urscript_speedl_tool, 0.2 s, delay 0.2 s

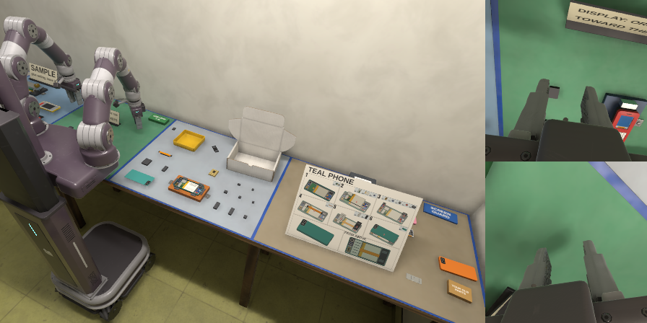R -486 947 1310, -1 100 1, 44 1 -90, 40. L -817 874 1383, 0 100 -1, 92 0 -39, 40. Base. Camera 1008, 5 67 74, 100 -8 0

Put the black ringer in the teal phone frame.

speedl(in_tool([0.250, -0.015, -0.002, -0.01, 0.01, 0.94]), a=5) # right
rq_move(146) # right
speedl(in_tool([0.000, 0.000, 0.000, 0.00, 0.00, 0.00]), a=5) # left
rq_move(148) # left
set_base([0.000, 0.000, 0.00])
